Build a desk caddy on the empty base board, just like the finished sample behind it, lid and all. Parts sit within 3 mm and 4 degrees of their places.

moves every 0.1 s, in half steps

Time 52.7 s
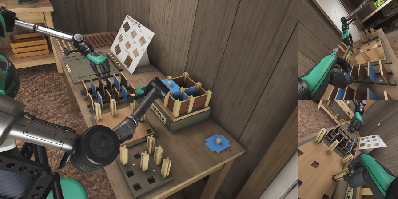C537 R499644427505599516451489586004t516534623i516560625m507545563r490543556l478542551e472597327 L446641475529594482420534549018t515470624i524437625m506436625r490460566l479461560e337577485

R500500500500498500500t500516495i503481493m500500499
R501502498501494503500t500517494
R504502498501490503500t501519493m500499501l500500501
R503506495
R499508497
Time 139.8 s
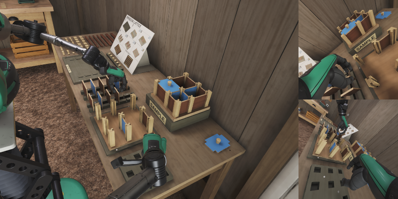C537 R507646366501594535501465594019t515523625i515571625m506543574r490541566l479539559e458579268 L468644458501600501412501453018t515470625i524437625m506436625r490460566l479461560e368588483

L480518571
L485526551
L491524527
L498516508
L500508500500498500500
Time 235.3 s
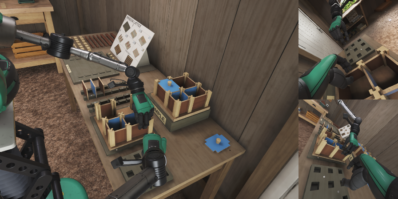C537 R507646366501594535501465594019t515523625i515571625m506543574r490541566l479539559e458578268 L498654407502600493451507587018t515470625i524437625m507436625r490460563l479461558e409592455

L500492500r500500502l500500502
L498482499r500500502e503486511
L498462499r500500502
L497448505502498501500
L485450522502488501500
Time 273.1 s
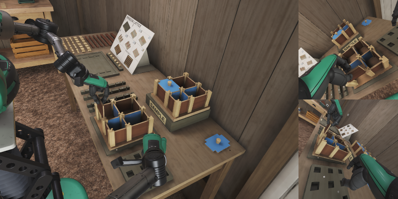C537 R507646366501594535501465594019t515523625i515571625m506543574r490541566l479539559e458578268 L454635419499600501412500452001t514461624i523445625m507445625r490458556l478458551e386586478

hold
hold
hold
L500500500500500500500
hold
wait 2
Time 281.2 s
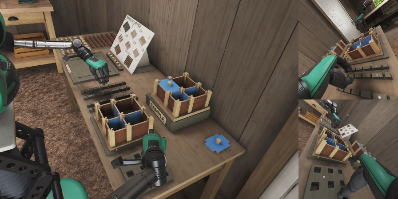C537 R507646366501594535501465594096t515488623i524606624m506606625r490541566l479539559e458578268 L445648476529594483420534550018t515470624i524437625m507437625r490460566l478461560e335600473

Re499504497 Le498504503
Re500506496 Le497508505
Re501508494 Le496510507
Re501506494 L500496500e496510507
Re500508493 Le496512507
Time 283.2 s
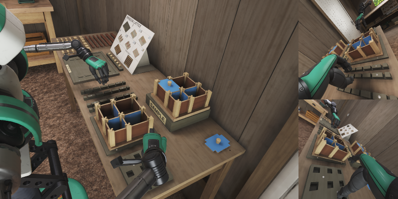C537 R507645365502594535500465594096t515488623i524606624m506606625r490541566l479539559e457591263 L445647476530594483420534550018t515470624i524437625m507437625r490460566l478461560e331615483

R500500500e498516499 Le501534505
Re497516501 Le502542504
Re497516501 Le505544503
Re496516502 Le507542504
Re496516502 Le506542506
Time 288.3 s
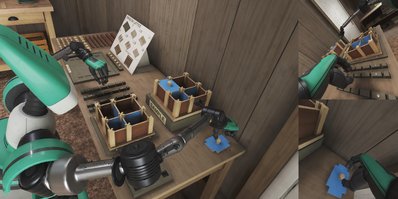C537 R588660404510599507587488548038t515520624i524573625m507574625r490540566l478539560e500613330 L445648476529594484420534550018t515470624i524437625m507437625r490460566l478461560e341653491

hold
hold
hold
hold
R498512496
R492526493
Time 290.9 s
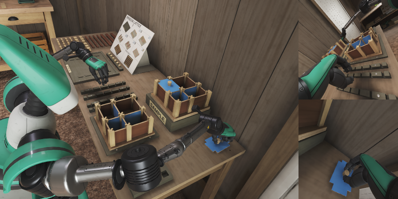C537 R587668403510599507587488548013t515532624i524560626m506559625r490540564l479539558e501615328 L445648476529594484420534550018t515470624i524437625m507437625r490460566l478461560e341653491

R500486500r500500497
R500476500l501501498
R497470498t501506499r500501498l500501498
R481468489r500501498
R462472478t502507499i499495499l500501498
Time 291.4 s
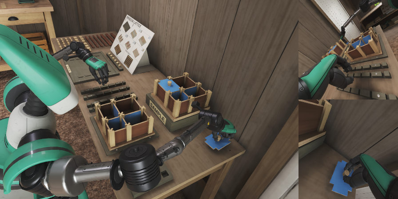C537 R584661402510599507587488549013t514532625i524560626m506559625r490541560l479540555e500612326 L445648476529594483420534550018t515470624i524437625m507437625r490460566l478461560e341653491

R448472470i499495498r500501498
R443470467
R448472470t501508498i499494498m500498499
R458478476m500497499r499501499l500500499
R476488486
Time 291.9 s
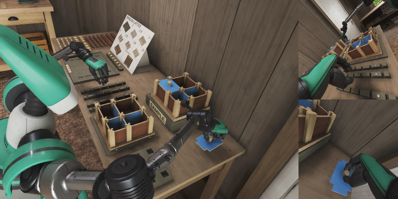C537 R572655394511599507587487548013t515532625i524560626m506559625r490542559l479541553e494606312 L445648476529594483420534550018t515470624i524437625m507437625r490460566l478461560e341653491

Rr500501499
Rr500500499
hold
hold
L498498499
R498488499e497490501 L498488499e504500500
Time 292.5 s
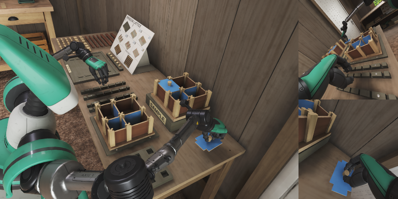C537 R571655394510599507587488548012t515532625i524560626m506559625r490542558l478541553e494606311 L445648476529594484420534550018t515470624i524437625m507437625r490460566l478461560e341653491

R497470498501500498500e492470502 L497474498501500498500e505492499
R496450500e485448505 L497458498e504474498
R494444499e485440510 L495448497e504460498
R497438498e485438510 L498440499e503450499
R501446498500500500500e487442511 L500444500e501448498
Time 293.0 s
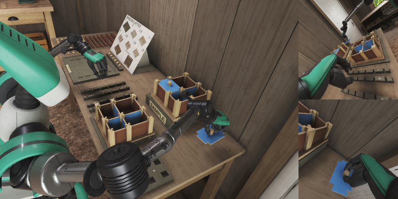C537 R571643394511599507586487548012t515532625i524560626m506559625r490542558l478541553e491594313 L444637475530594484420534550018t515470624i524437625m507437625r490460566l478461560e343645490

R503454499t502508498m500499500e488446509 L500454500500500500500e496450495
R500458500e490450510 L500456500e496452495
R500460500e491454508 L501460498e496454495
R500460500e491456508 L500458500e499454495
R500458500e490454510 L502456501e500456496
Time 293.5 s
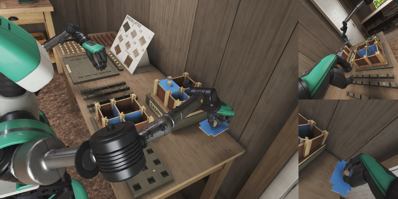C537 R571631394511599507586487548013t515532625i524560626m506559625r490542558l478541553e488581315 L444625475530594484420534550018t515470624i524437625m507437625r490460566l478461560e342632489

R500460500e490456510 L500458500e500458496
R500464500e492462509 L500462500e503464495
R502464501e494464510 L502462501e506468494
R502466501e494464510 L502462501e510470494
R500476500e496468511 L502472501499500502500e509478492
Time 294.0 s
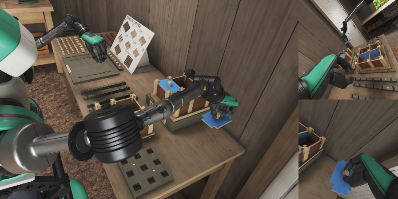C537 R571621394511599507587487548013t515532625i524560626m506559625r490542558l478541553e486570318 L445615476530594484420534550018t515470624i524437625m507437625r490460566l478461560e343623488

R500488500499500502500e497478510 L502486501e510492490
R502498501 L502496501e508504493
hold
hold
hold
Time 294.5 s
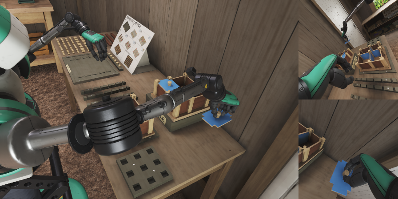C537 R572621394510599507587488548013t515532625i524560626m506559625r490542558l478541553e486568319 L445613476529594483420534550018t515470624i524437625m507437625r490460566l478461560e345622487

L498496499
hold
hold
R492494502500496500500
R476482505498488499500
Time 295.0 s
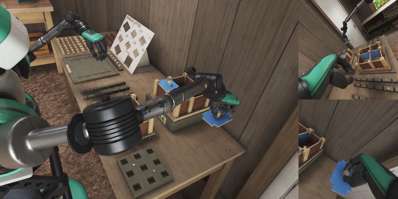C537 R571620395510599507586488549013t515532625i524560626m506559625r490542558l478541553e486568319 L445613476529594483420534550018t515470624i524437625m507437625r490460566l478461560e345622487

R455478511499480497500
R428488517499472497500
R409502522499466497500
R401510524500462496500
R400514526499460495500
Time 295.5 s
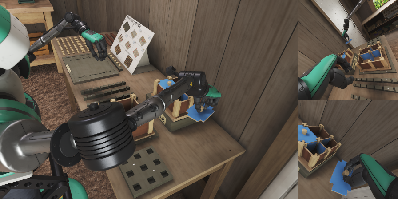C537 R553619399512599509571486569013t515532625i524560626m506559625r490542558l478541553e483565309 L445613476529594483420534550018t515470624i524437625m507437625r490460566l478461560e345622487

R398514525499460497500
R398514525499462497500
R398516525499462497500
R398516525500462496500
R398514525502460497500
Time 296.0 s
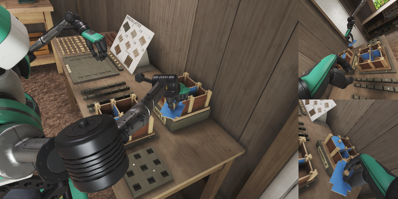C537 R527623406513598512542484589013t515532625i524560626m506559625r490542558l478541553e481566301 L445613476529594483420534550018t515470624i524437625m507437625r490460566l478461560e345622487

R398514525501460498500
R398516525501460498500
R400516526500462496500
R400516526502462497500
R398516525501462498500
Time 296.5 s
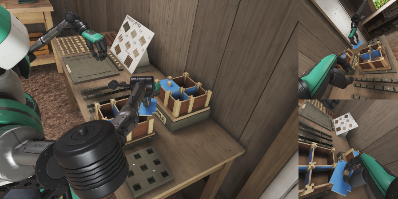C537 R501627413512598517508482598013t515532625i524560626m506559625r490542558l478541553e481567300 L445613476529594483420534550018t515470624i524437625m507437625r490460566l478461560e345622487

R399516523501462498500
R400514526502460497500t503508498i499493498
R400516526502460497500
R403518525503462499500
R407518521503464499500t502507498i498494498m500499500
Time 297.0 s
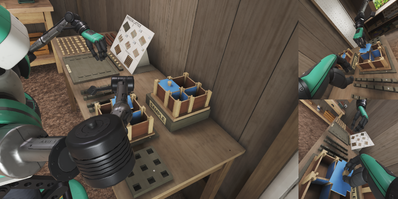C537 R475631420508597521474481595013t516532625i524560626m506559625r490542558l478541553e484569306 L445613476529594483420534550018t515470624i524437625m507437625r490460566l478461560e345622487

R423522518503470499500t501507498
R442526513503476499500t501506498i499495498r500500501l500500501
R466526508503482499500
R485522503
R497514501r500500501
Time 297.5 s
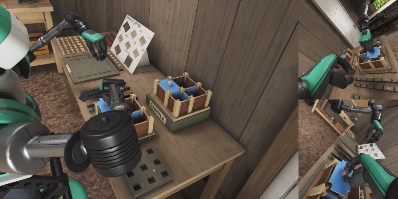C537 R462638423505597524456480588013t516531624i524560626m506559625r490542559l478541553e486572312 L445613476529594483420534550018t515470624i524437625m507437625r490460566l478461560e345622487

hold
hold
hold
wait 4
R501496503495498497500
R502494504491498495500
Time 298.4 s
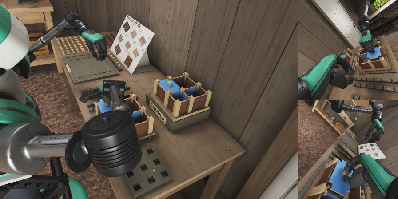C537 R462638423505597523456482588013t516531624i524560626m506559625r490542559l478541553e486572313 L445613476529594483420534550018t515470624i524437625m507437625r490460566l478461560e345622487

R502500504
R502510501
R501514498
R501510498
R500506496
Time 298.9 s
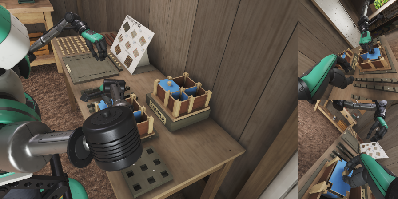C537 R463640423507598521455484588013t516531624i524560626m506559625r490542559l478541553e486572314 L445613476529594483420534550018t515470624i524437625m507437625r490460566l478461560e345622487

R501502494498500496500
R499502497492500493500e498490512
R496504502487500490500
R495504501488500493500
R494502499492500498500
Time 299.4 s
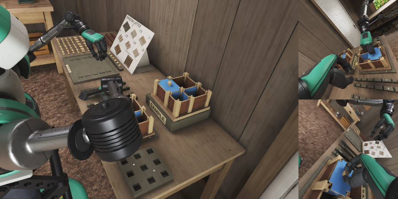C537 R462641423512598514454493589013t516531624i524560626m506559625r490542559l478541554e486568318 L445613476529594483420534550018t515470624i524437625m507437625r490460566l478461560e345622487

R496502500493500500500
R496504502490500501500
R497504505492500502500t500506499l501500501
R496502507
R499502506503500506500
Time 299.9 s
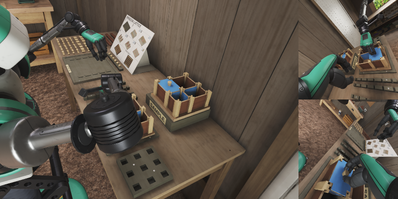C537 R461643423510599507454498589013t515531625i524560625m506559625r490542560l479541554e486568321 L445613476529594483420534550018t515470624i524437625m507437625r490460566l478461560e345622487

R504504500506500510500
R509508496503500515500
R511510497497500517500
R509508501496500511500
R503504502497500505500
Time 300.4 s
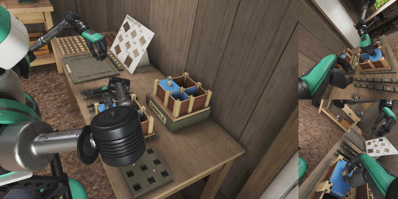C537 R463645423499600508455492589013t515531625i524560625m506559625r490542560l479541554e488575319 L445613476529594483420534550018t515470624i524437625m507437625r490460566l478461560e345622487

hold
hold
hold
hold
R499500497502504501500
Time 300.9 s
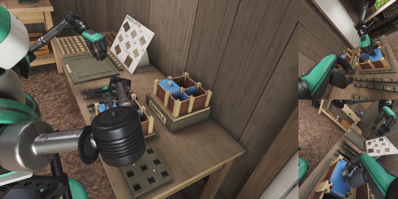C537 R463645424498600508455492589013t515531625i524560625m506559625r490542560l479541554e488576320 L445613476529594483420534550018t515470624i524437625m507437625r490460566l478461560e345622487

R498502496503506502500t501505499i499496499
Rt500502500i500499500
Rt500499500i500501500m500501500
Rt500499500i500501500m500502500
Rt500498500i500502500m500502500
Rt500497500i500503500m500503500
Rt500495500i500506500m500507500r500500501l500500501
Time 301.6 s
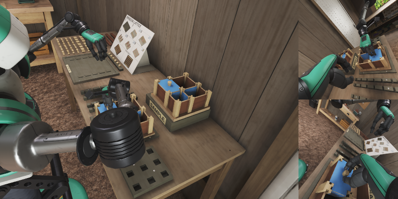C537 R462645423498600509458491590018t515529625i524562626m506561626r490542560l479541554e488576318 L445613476529594483420534550018t515470624i524437625m507437625r490460566l478461560e345622487

Rt500491500i500510500m500511500r500500502l500499502
Ri499509500m500510500l500498503
Rr500500502l501498503
Rr500500502
Rr500500502l500500502
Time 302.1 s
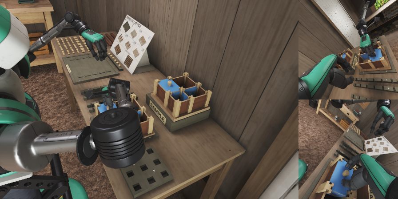C537 R462645423498600509458491590038t515520625i523573626m506573626r490542564l479539559e488576318 L445613476529594483420534550018t515470624i524437625m507437625r490460566l478461560e345622487

Rr500500502
hold
R500498500r500499501
R500490500
R500480500r500499501
R500462500r500499501
R500444500
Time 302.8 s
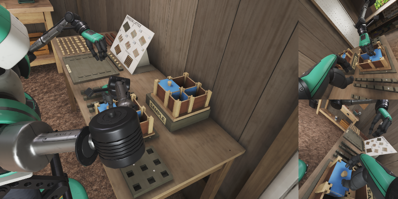C537 R462641423498600509458491590038t515520625i523573626m506573626r490541565l478539559e488574318 L445613476529594483420534550018t515470624i524437625m507437625r490460566l478461560e345622487

R500428500
R500420500
R500416500
R500422500
R500450500
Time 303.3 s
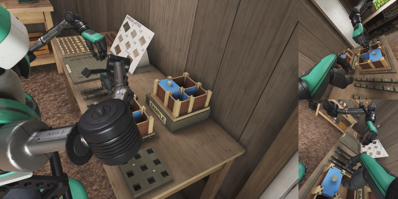C537 R462621423498600509457491590038t515520625i523573626m506573626r490540566l478539559e485568315 L445613476529594483420534550018t515470624i524437625m507437625r490460566l478461560e345622487

R500480500
hold
hold
R501500498
R503500495500502500500
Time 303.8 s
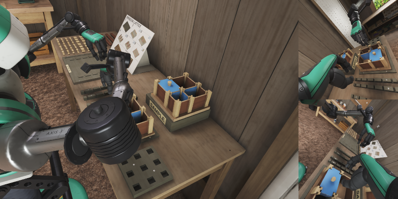C537 R463619423498600509457491590038t515520625i523573626m506573626r490540566l478539559e485567315 L445613476529594483420534550018t515470624i524437625m507437625r490460566l478461560e345622487

R508500491497506501500
R516502484496508500500
R525502477494512499500e491488479
R531500470495514497500e486482471
R536500461492518498500e481476464
